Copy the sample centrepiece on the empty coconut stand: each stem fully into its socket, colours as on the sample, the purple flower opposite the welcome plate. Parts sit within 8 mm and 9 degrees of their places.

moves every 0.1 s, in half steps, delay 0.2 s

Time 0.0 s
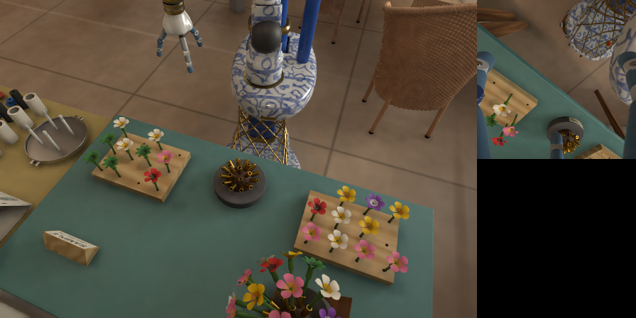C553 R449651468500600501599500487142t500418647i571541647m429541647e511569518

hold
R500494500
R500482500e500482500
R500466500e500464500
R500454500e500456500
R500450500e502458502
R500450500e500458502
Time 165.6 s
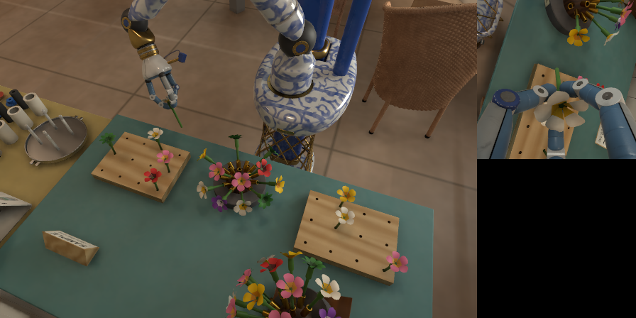C553 R448668424538575445449467420008t500491645i512506645m488506645e484566456

R587556470477500483500
R578558462480500486500
R567556460485500491500i488499495
R547540466493498495500
R529524477t500501499
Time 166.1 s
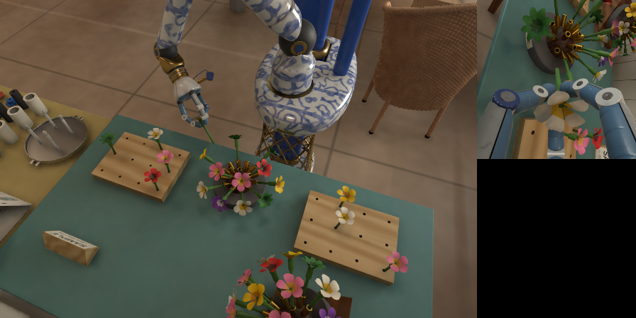C553 R471681415547555431444458428008t500491645i512506645m488506645e476574459

R513512486500500500500
hold
hold
hold
R502500498498502500500
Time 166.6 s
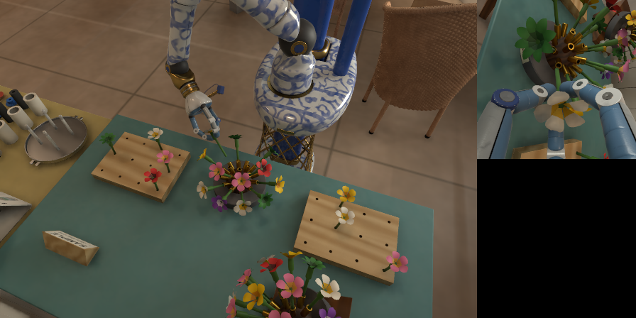C553 R476686411548553430444458429008t500491644i512506645m488506645e474576458

R505502497496504499500
R505504495494504499500
R505504495
R507504493498502500500t500501500i488500495
R508506489
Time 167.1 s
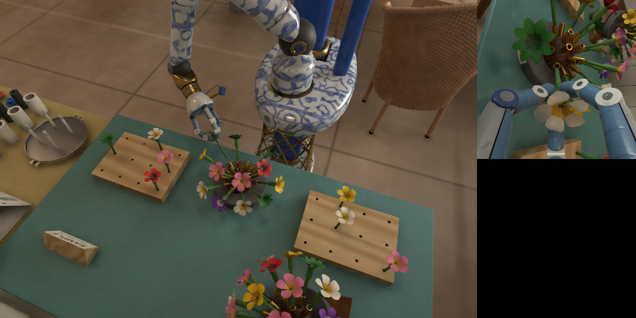C553 R477687410547551428442456431008t500491644i512506645m488506645e473577459

R505510487
R503510486
R504510489
R506510489
R509512485
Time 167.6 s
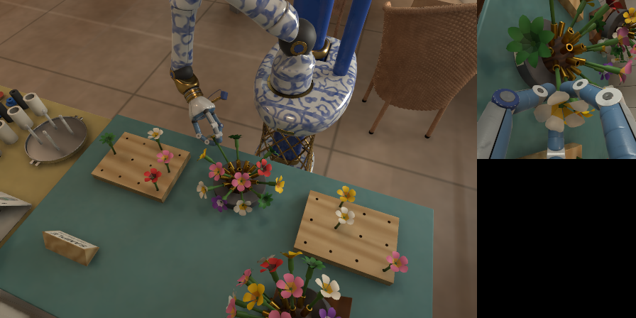C553 R479689406547550427442456432008t500491645i512506645m488506645e472579458

R514512482
R515512485
R511510486
R506506491
hold
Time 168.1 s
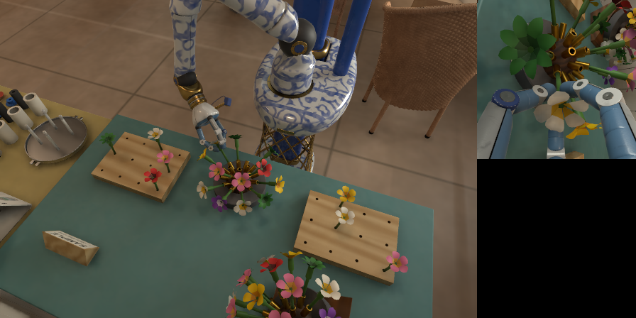C553 R482692402547550427442456432008t500491645i512506645m488506645e470581457

Rm514499494
hold
Ri492499497m510498496
R496504499i497500499m504500499
R494508501t500499500i500501500m499500500
R494506499t500498500i500501500m499501500
Rt500497500i500501500m498501500
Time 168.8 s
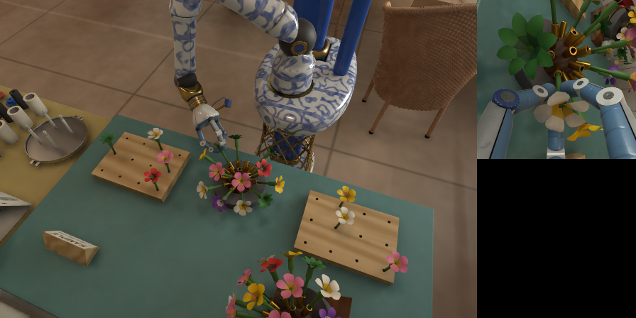C553 R481693402547550427442456432009t500491645i514506645m488506645e470582457

Rt500497500i500502500m498501500
Rt500492501i504504500m495503501
Rt500486501i511509500m489507501
Rt500481501i518513500m485510501
Rt500482501i516510501m485510501
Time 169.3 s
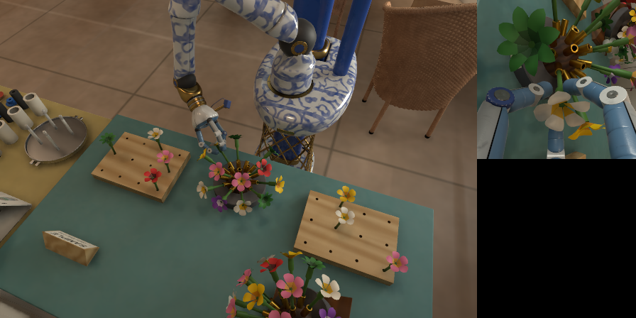C553 R481694402547550427442456432024t500481646i519510645m482509646e470583457

Ri509505501m491506501
Ri502500501m495503500
Rt500498500
hold
hold
R493492513t500498500i501501500m498501500
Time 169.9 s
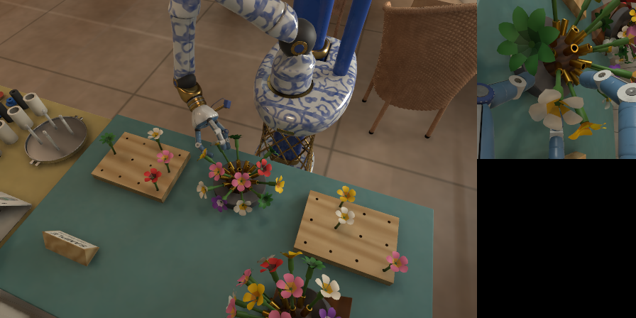C553 R481694402547550427442456432058t500463647i532518647m468518647e470582457

R482480529
R468464549t500498500
R456452559502500500500
R446440551510500502500
R441430532518502503500i501500500
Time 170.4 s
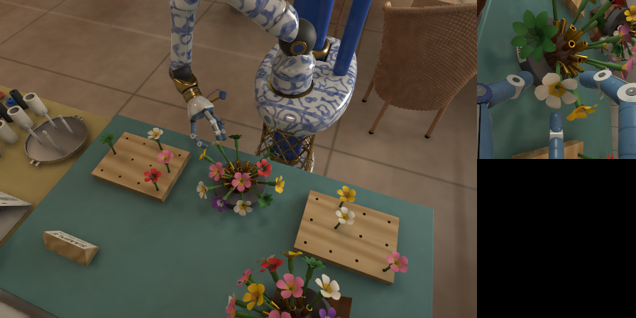C553 R474687411546551427442456432061t500461647i533519647m466519646e473578460

R440430505525504507500
R442436485529506510500
R447444468531508510500
R451452458533510510500
R454460453532510512500
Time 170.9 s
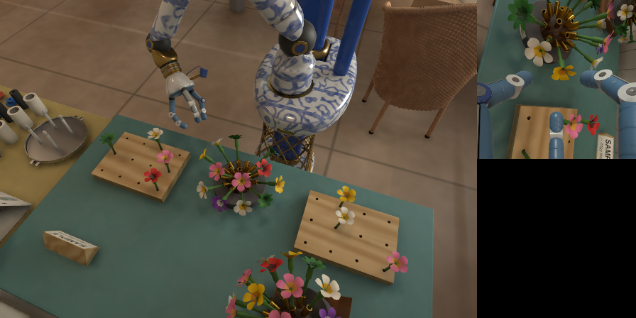C553 R458670413539570440441469426062t500461647i534519647m466519646e487564454

R457468449532510514500
R459476445530510514500
R460482442530512514500
R461490440532512514500
R463498438532512514500
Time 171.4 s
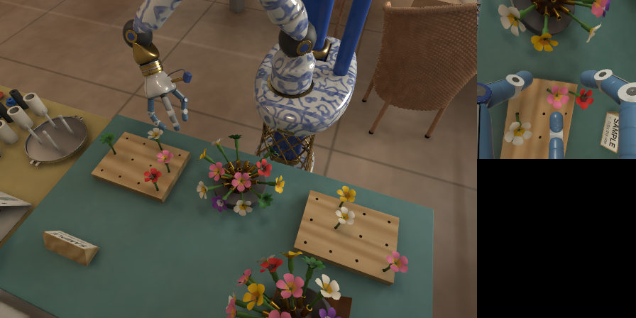C553 R446663400525588461437485424062t500461647i534519647m466519646e495560442

R465508436530512516500
R465516436529512518500
R468528435529512518500
R470542435527512517500
R474560444524512515500
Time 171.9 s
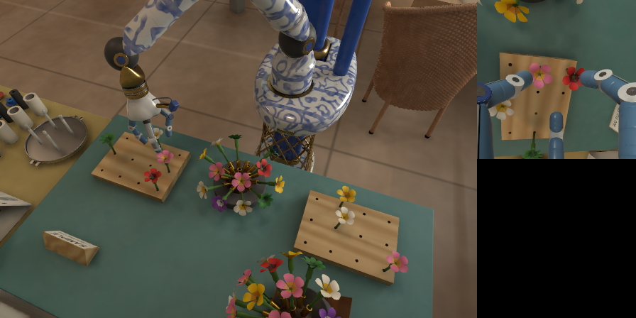C553 R436666384510599486430497429062t500461647i534519647m466519646e495567425

R479570459518508512500e495556430
R488562477511504508500e497542453
R498542491
R500522500
hold
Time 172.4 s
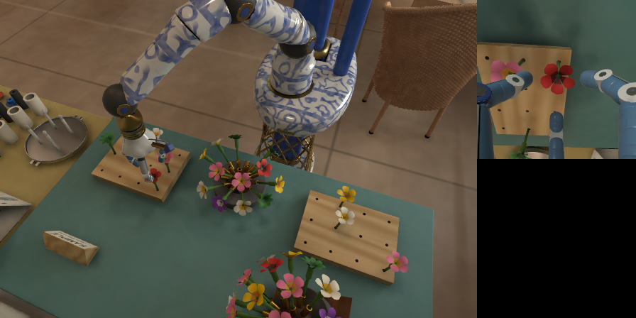C553 R431681374501600500426500433062t500461647i534519647m466519646e492579411

hold
hold
R498512502
R498526500
R498536500
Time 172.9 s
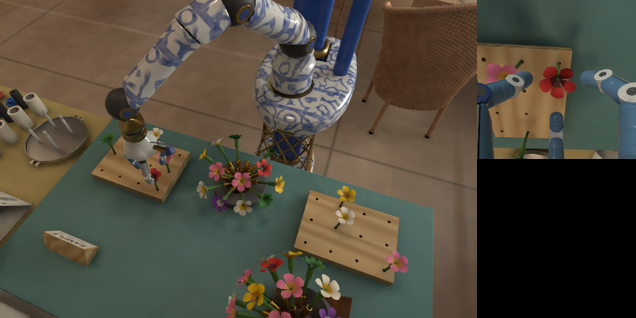C553 R431683375500600500426500433062t500461647i534519647m466519646e492579410

R500540500t500503500i497499500m502499500
R500538500t500508500i492496500m507496500
R502532500t500512500i489494500m510494500
R500524500t500512500i489494500m510494500
R500516500t500512500i489494500m510494500
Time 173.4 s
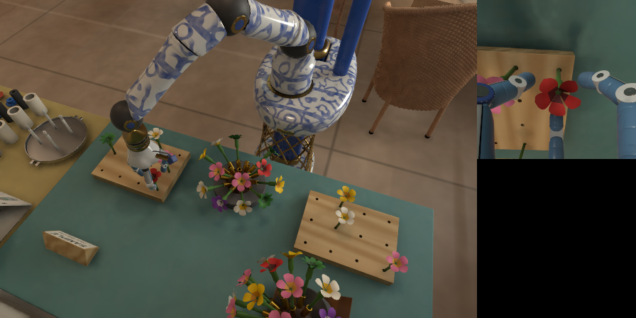C553 R431693374500600500426500433049t500468647i528516647m472516647e489584408

R500510500t500512500i489494500m510494500
R500506502t500512500i489494500m511494500
R500504502t500502499i498498499m502499499
Rt500505498i493496497m507496497
Rt500501500i499499500m501500500
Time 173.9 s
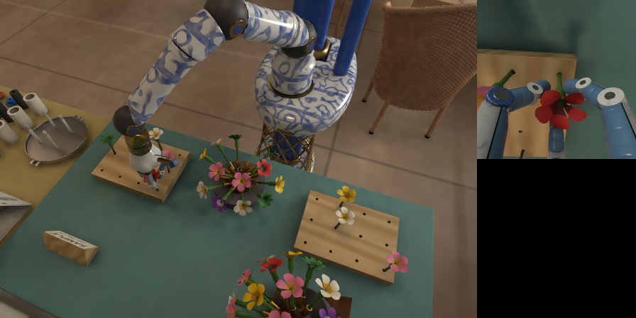C553 R431696375500600500426500433016t500485647i514508647m485508647e488585408

Rt500505499i494497498m505497498
Rt500506498i491495496m508495497
Rt500508497i489494494m511494495
Rt500507497i489494494
Rt500505497
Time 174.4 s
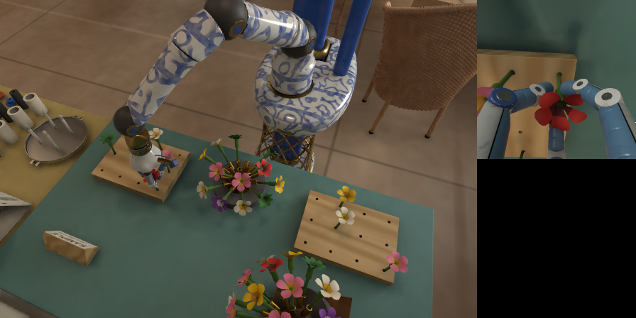C553 R431696374500600499426500433011t500488645i512507646m487507645e488585408

Rt500503499i491496496m507496497
Rt500502499
hold
Rm508497496
R500492500
R500482500
R502460500
R502436502
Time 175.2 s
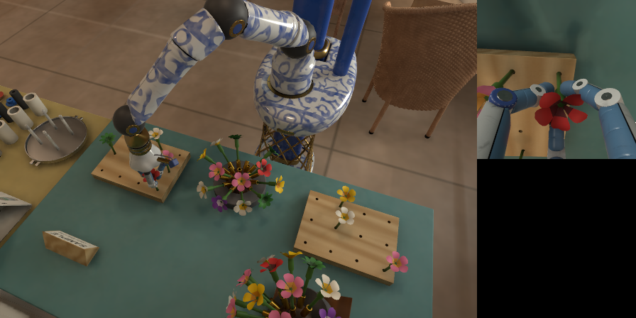C553 R431694374500600499426500433010t500488645i512507646m488507645e489584408

R509420508501500496500
R524414515498496491500t500503499i490497496m509498497
R541416522495492485500t500504499i489497495m510498496
R553426530492490480500t500505498i487497494m511497495
R561440534488488477500i487496493m512497494
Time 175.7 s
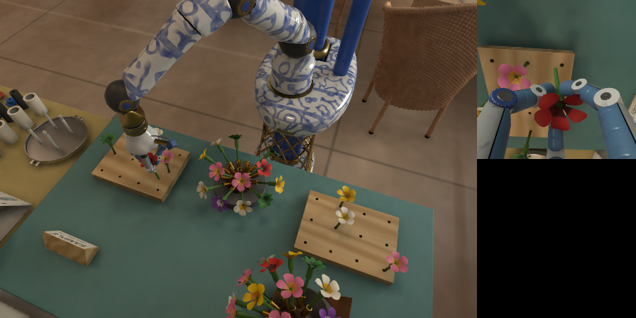C553 R435674377506600497428502431009t500489645i512506646m488506645e495573415

R569450533486486475500
R575460535487486473500i488497494
R579472533487486473500m512498495
R581488532487488473500i487497494
R584504528486488475500
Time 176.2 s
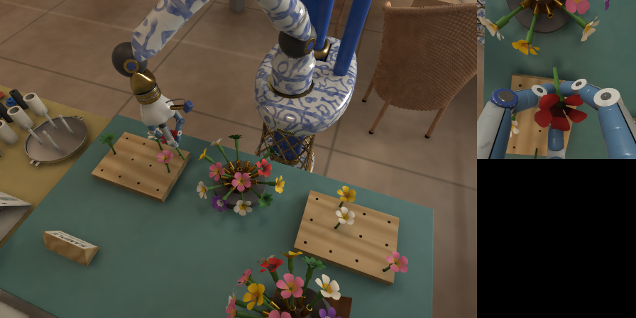C553 R455661386527595487437507422008t500490645i511506645m488506645e501561428

R582524518486490479500
R574544508489492484500t500503498
R557548501494494489500
R535538497
R517524495t500503499i487498494
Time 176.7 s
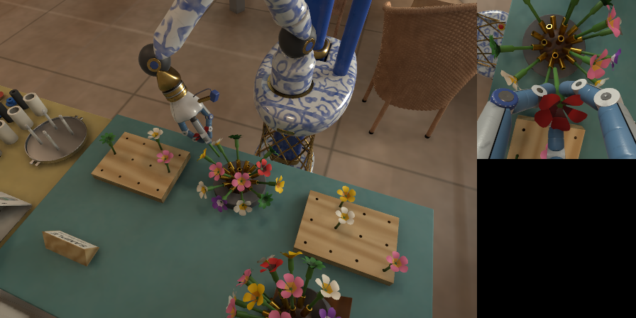C553 R475668389543588480445508417008t500490644i511506645m488506645e502559433

R507510497500500498500t500501500i489499495m510499496
Rt500499501i490500496m509500497
hold
Ri489498495m510499496
R500500502498500502500
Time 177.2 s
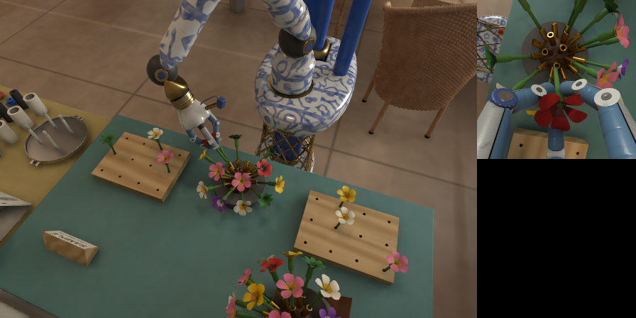C553 R478671389544587480445509417010t500489645i511506645m488506645e501560432

R504504503495502503500
R506504501493504503500
R506504501493504503500
R506508501496504501500
R507512497
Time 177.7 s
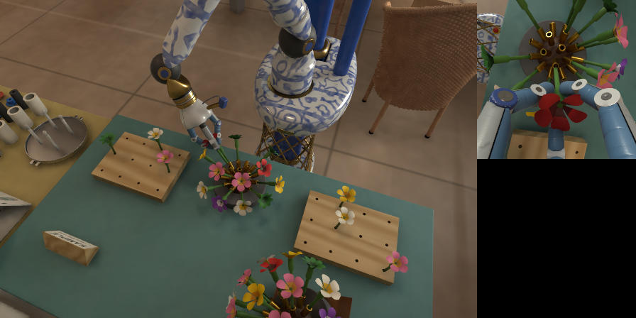C553 R478672389542587476444504418010t500488646i511506645m488506645e502559433

R507514497498500500500
R503516496
R501516496
R503516496
R507516497t500501499
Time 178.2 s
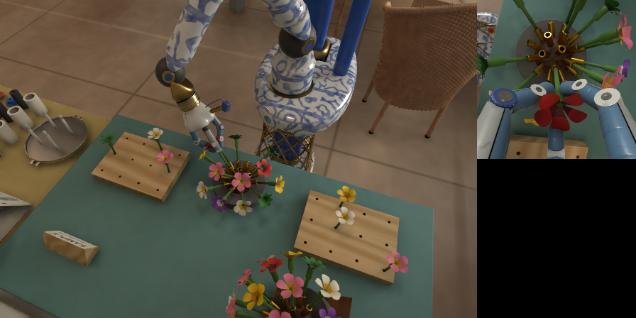C553 R480676388542587474443503418010t500488646i511506645m488506645e500560432

R511520496i489499495
R513520494
R511518494
R509514496
hold
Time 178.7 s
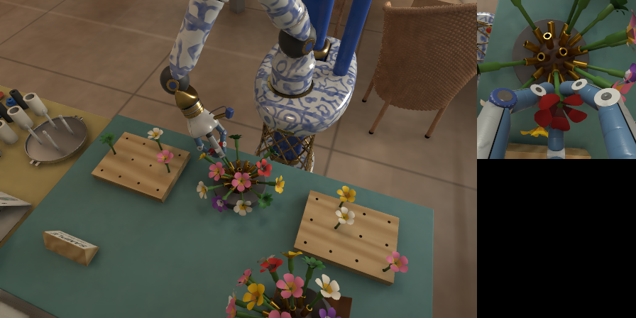C553 R482681387542587474443503418009t500489645i511506645m488506645e499562430

Rt500504498i493496497m507497497
Rt500505498i491496496m508496496
Rt500505498i490496495m510496496
R498504500t500502499i495498498m505498498
R491506502t500499500i500501500m500501500
R489508502m499501500
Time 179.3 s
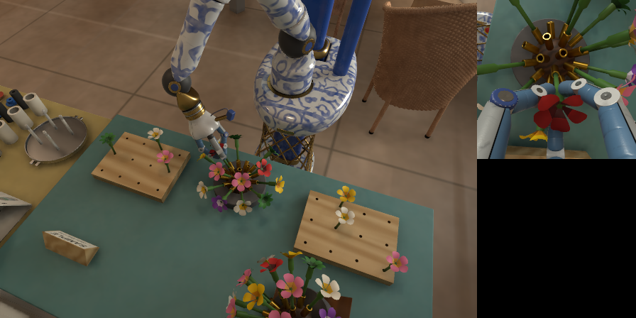C553 R482682387542587474443503418008t500490645i512505645m488505645e498562430

Rt500498500i501502500m499501500
Rt500498500i500502500m498502500
Rt500497500i501502500m497502501
Rt500490501i506506500m492505501
Rt500484501i514510500m487508501
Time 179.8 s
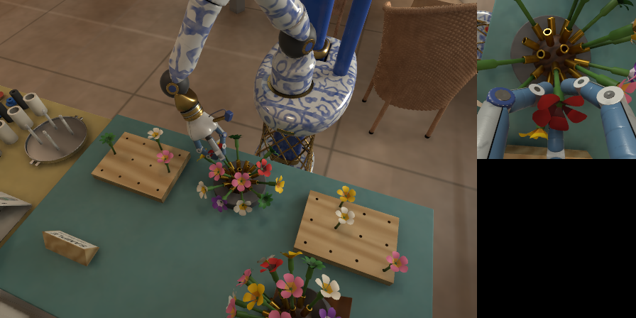C553 R481683387542587474443503418015t500486645i515506646m486507645e497563430

Rt500480501i516511501m483511501
Rm488508501
Rm491505501
Rt500497500m493503500
R498500502m493502500
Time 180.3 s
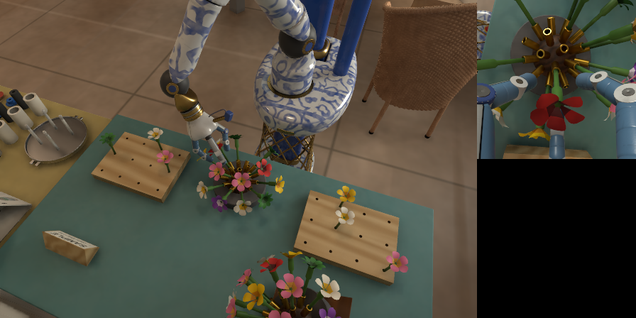C553 R481683387542587474443503418054t500464646i531518646m472518646e497563430

Rm493501500
Rm493500501
Rm493500501
Rm492500501
Rm492499501
hold
R495492505t500498500i502501500m490500501
R488478510
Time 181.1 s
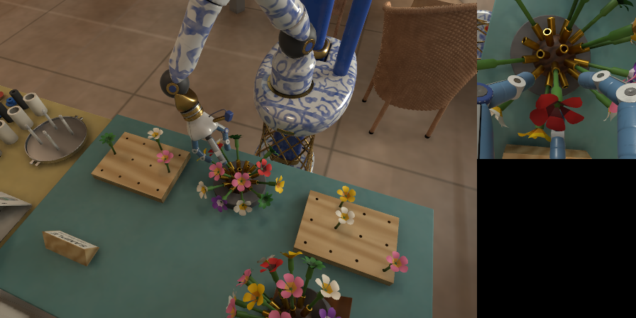C553 R481682387542587474443503418058t500463646i532518646m469520647e497563430

R477452516m490499500
R469426523500500500500m494499500
R486410518501498504500m502500499
R522406504502494509500m506500499
R557416488504490513500m507500499
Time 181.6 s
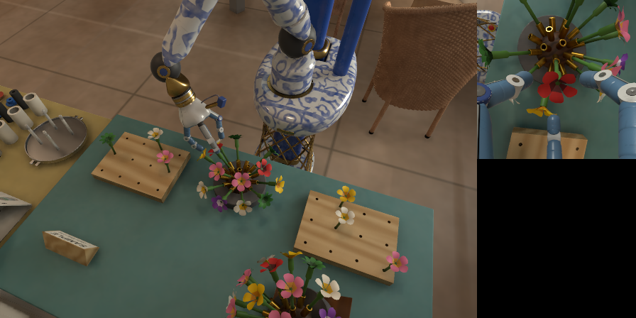C553 R476668391540588474443502418065t500461646i533519646m459519647e504557436

R582436477503486515500m504500500
R595456469503486515500
R602470466504486513500
R604480465504486513500
R604488465503486515500
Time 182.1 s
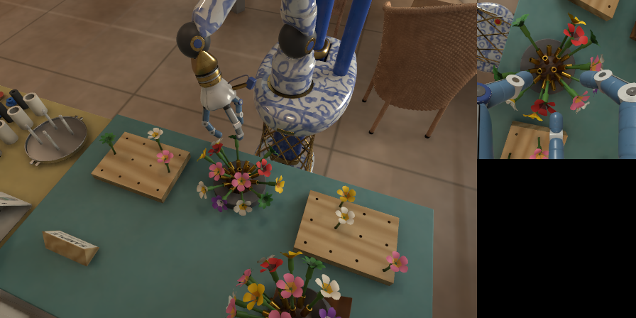C553 R497652385530593481453497412062t500461646i533519646m466520646e526548445

R607498463504486513500
R607504463506486513500
R605510463506486513500
R603516463504486513500
R603522463504488511500
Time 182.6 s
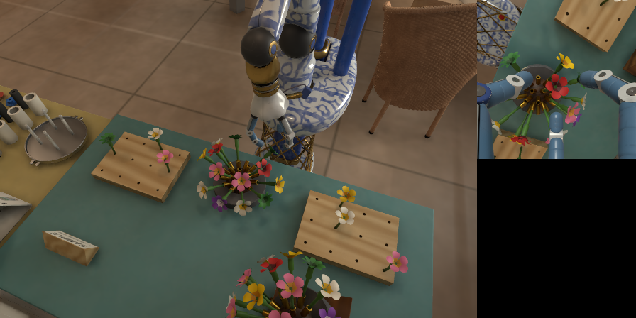C553 R525652375518598489465496406062t500461646i533519646m466520646e535547448

R601526462504488511500
R599534464504488511500
R599540464504488511500
R594548465504488509500
R590556466504488509500
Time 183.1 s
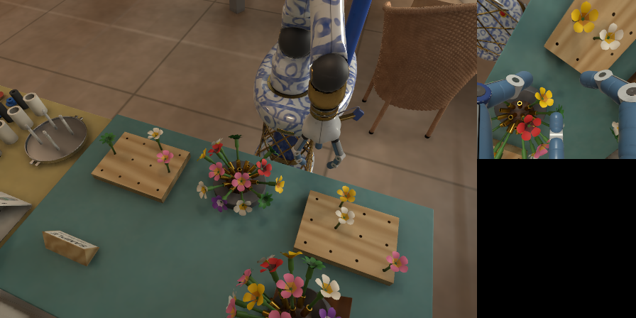C553 R552661366507600495477497403062t500461646i533519646m466520646e536549434

R579566470504490509500
R564574475503492507500
R544568484501494504500
R522550492
R507528497
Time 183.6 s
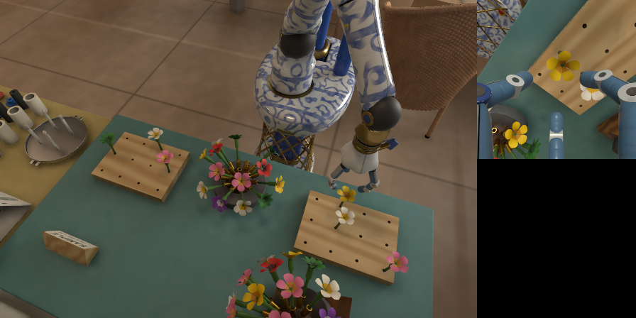C553 R571678359500600500486500401062t500461646i533519646m466520646e543559412

R498512500
R498502500
hold
hold
R500514502
R502528502
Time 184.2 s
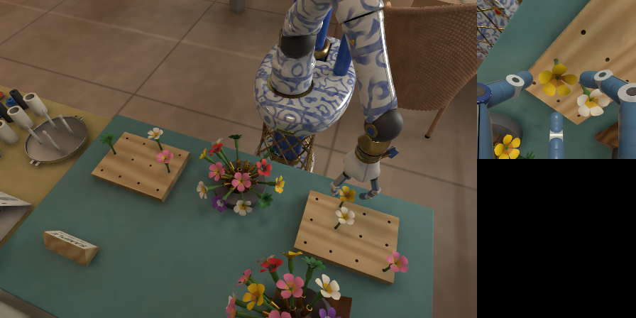C553 R572682358500600500486500401062t500461646i533519646m466520646e544561410

R502538500
R500540500t500502500i498499500m502499500
R498536500t500508500i493496500m507496500
R500530500500500500500t500511500i490494500m510494500
R500524500t500511500i490494500m510494500
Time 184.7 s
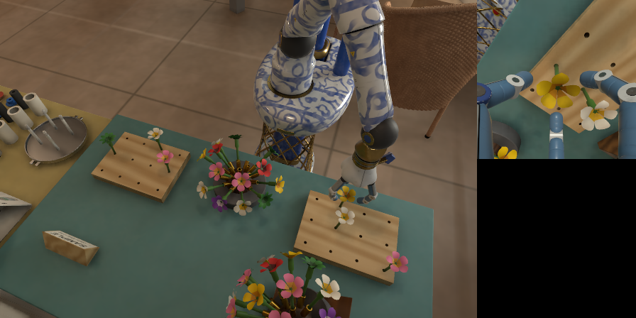C553 R572690359500600500486500401060t500462646i533519646m467519646e546565405

R500516500t500511500i490494500m510494500
R500510500t500511500i490494500m511494500
R500506500t500511500i490494500m511494500
Rt500506501i495497500m506497500
Rt500503499i494497498m505497498
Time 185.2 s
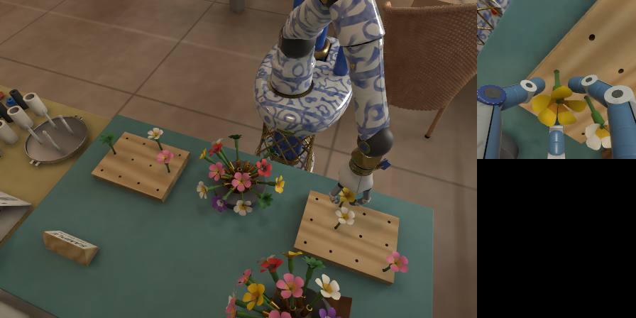C553 R572695359500600500486500401025t500480646i518510647m482510647e547568402

Rt500501500i498499500m502499500
Rt500505500i496498500m504498500
Rt500504501i501500501
Rt500500499i498499499m501499499
Rt500503497i493496496m506496496
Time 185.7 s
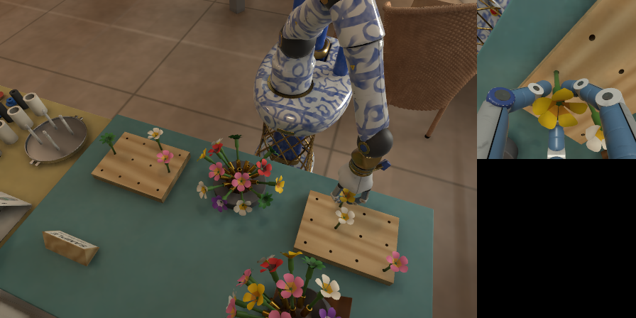C553 R572695359500600500486500401013t500486647i513507647m487507647e547568402

Rt500506496i488493493m510494494
Rt500508496i488493493m511494493
Rm511495494
hold
Rt500506497
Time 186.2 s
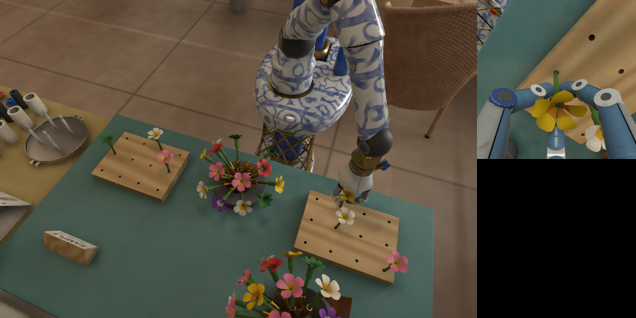C553 R572695358500600500486500401008t500489645i511506646m489505645e547568402

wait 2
R500488502
R500470502
R498444502
R496420501
R484406507502494500500
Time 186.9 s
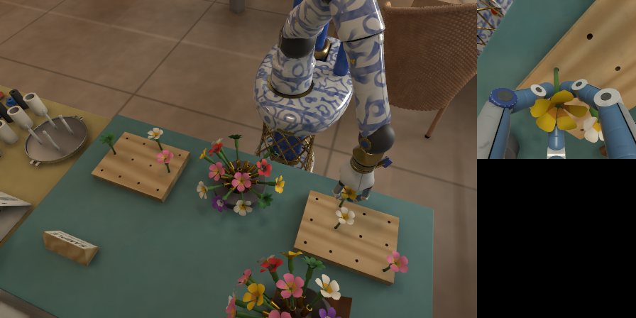C553 R572689359500600499486500401008t500489645i511506646m490505645e546564406

R468402510502490500500
R448406515502486500500
R435414518502482500500
R425424522502478500500
R418432525502476500500
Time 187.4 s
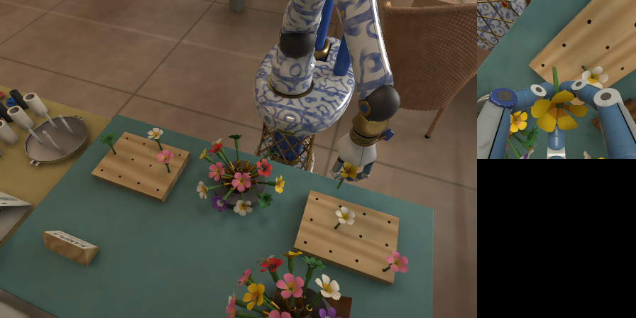C553 R562664361500600500496500400008t500489645i511506646m490505645e539553424

R412440526502476502500
R407448527502474502500
R403458528502472500500
R401464528502472500500
R399472528502472502500i488495494
